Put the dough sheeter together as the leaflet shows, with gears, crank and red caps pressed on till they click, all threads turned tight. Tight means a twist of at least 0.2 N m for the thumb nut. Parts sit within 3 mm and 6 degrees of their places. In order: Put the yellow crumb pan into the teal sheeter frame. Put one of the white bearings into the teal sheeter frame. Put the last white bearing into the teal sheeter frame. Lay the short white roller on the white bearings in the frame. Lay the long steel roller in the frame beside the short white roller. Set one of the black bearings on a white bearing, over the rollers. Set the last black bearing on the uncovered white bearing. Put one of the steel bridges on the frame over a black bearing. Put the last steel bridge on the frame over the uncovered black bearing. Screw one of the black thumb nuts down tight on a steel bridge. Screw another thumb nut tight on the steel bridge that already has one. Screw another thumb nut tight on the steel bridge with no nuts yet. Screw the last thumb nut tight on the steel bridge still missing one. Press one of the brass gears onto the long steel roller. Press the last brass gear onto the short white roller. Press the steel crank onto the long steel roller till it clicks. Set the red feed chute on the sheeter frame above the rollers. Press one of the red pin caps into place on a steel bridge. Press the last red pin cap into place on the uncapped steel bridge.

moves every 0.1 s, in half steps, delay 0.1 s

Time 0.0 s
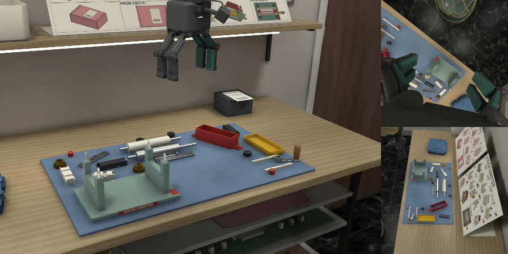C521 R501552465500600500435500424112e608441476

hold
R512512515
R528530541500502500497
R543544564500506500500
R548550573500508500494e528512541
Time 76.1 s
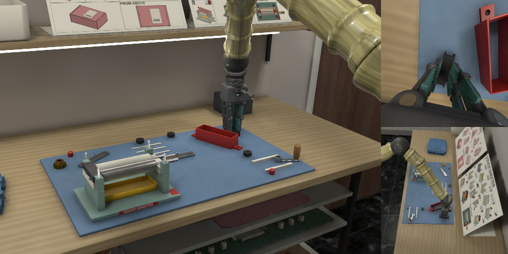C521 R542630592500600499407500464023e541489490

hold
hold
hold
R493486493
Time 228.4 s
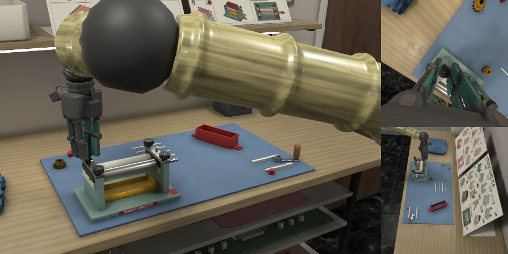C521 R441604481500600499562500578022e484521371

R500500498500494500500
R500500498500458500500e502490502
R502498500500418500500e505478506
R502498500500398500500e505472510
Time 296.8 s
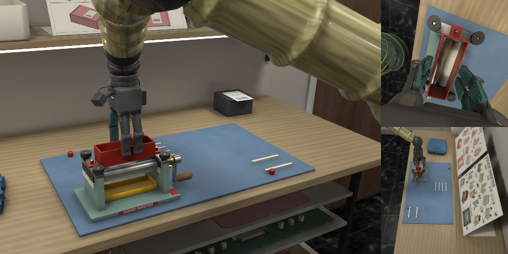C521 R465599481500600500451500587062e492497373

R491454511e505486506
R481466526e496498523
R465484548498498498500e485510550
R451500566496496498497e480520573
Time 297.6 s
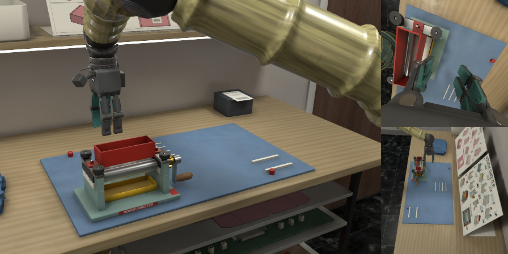C521 R449596501501600498448502585057e488501391

R444562576504496504500e482560578
R443562572504496504497e486562578
R441562571507496505500e488566578
R441562571507496505500e492572575
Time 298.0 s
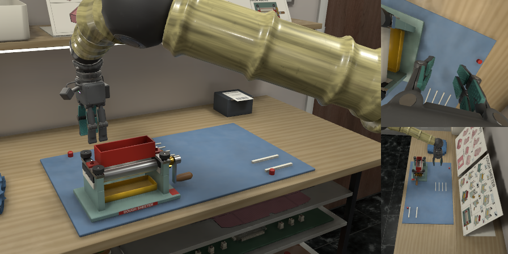C521 R436609517500600500445500584054e483514409

R447556566507498505500e496568573
R452550559507498505500e501560564
R459542551507498505500e504552556
R464532542e506548554
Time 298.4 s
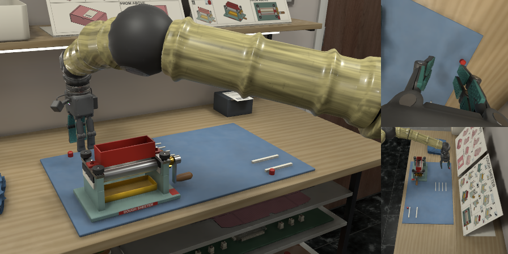C521 R425621531498600504444495583054e482529425

R471524533498498502500
R477520527494498501500
R484518522494498499500
R490518515494500497500
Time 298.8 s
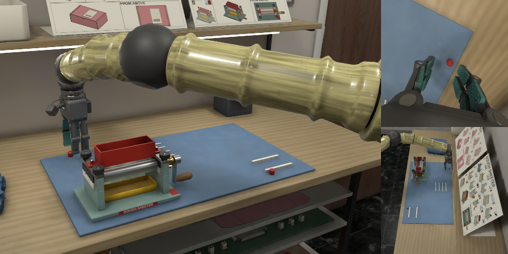C521 R419626538498600502443497582054e484538437

R495510507496500498500
hold
hold
R503492492
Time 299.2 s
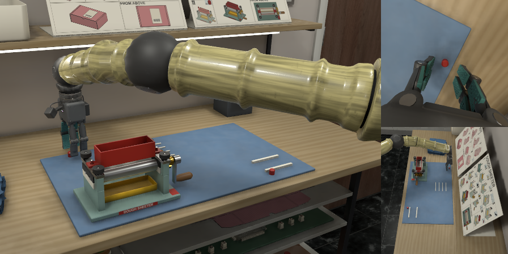C521 R418629540500600500443500582054e486542443

hold
hold
R503492490
R503494488
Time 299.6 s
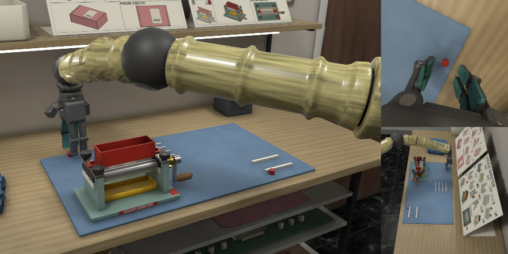C521 R418629540500600500443500582054e485540440

R503494488
R503498494
hold
hold
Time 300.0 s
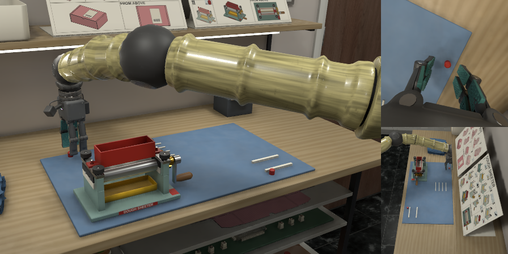C521 R418627538500600500443499582054e485538439

hold
R500512504498500500476
R500518504
R501518506
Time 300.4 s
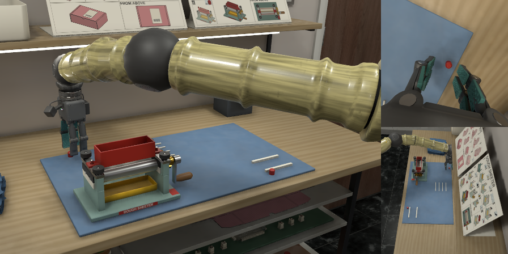C521 R418627538500600500443500582053e486541442

R500512504
R500502498
R501498494
hold
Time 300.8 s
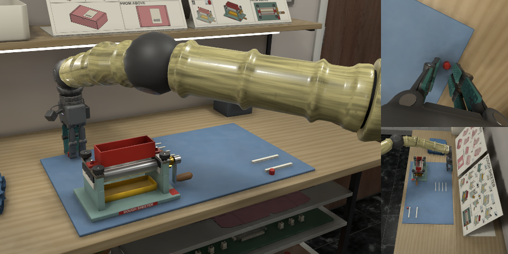C521 R418631539500600499443501582030e486542443

hold
hold
R503494492502500500478
hold
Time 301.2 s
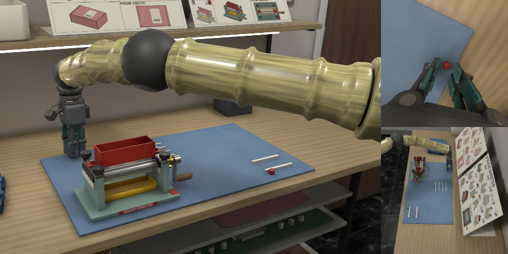C521 R418631539499600499443500582030e485540440

hold
hold
hold
hold
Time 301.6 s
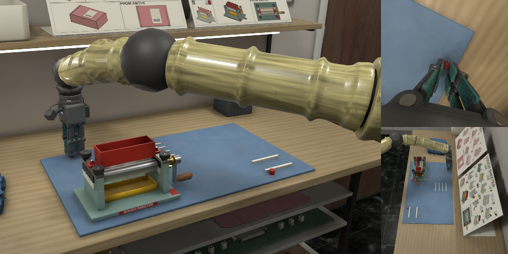C521 R418630538500600500443500582015e485540439

hold
hold
hold
hold
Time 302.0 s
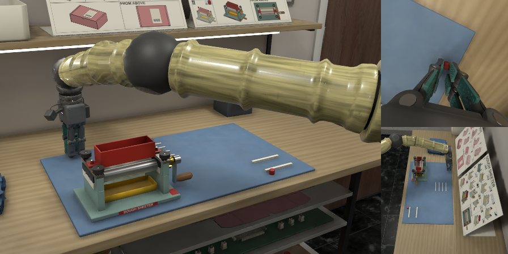C521 R418630538500600500443500582015e486542442

hold
R500502502
R501504506
R501506508
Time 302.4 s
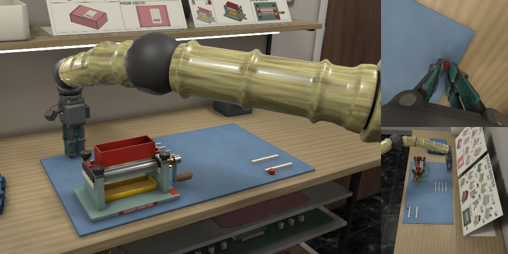C521 R418630538500600499443500582015e486543443

R501508510
hold
R501508506
hold
